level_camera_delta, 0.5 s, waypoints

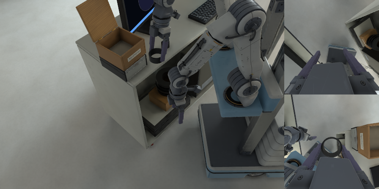R -9 650 731, -17 98 -12, -57 0 82, 66. L 64 879 576, 0 100 0, -23 0 97, 80. Camera 1753, -9 78 62, 99 11 0

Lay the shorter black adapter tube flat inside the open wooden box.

R369497635500528500490 L500499500
